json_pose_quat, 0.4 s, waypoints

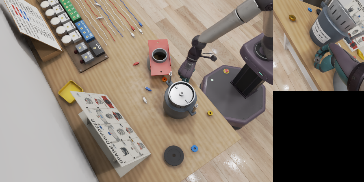R 505 -124 24, 0 0 -100, 88 48 0, 19, tips 15 28 124, 24 63 125, 6 63 125, -10 43 56, -22 42 51. Base. Camera 1023 260 1207, -18 -37 -91, -85 53 -5
{"arm": {"position": [0.505, -0.124, 0.024], "rotation": [0.001, -0.508, -0.861, -0.001], "gripper": 0.019, "thumb": [0.015, 0.028, 0.124], "index": [0.024, 0.063, 0.125], "middle": [0.006, 0.063, 0.125], "ring": [-0.010, 0.043, 0.056], "little": [-0.022, 0.042, 0.051]}, "base": [0.000, 0.000, 0.000]}

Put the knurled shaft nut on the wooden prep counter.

{"arm": {"position": [0.505, -0.124, 0.017], "rotation": [0.000, -0.509, -0.861, -0.001], "gripper": 0.004, "thumb": [0.016, 0.040, 0.121], "index": [0.023, 0.055, 0.122], "middle": [0.006, 0.059, 0.123]}, "base": [0.000, 0.000, 0.001]}
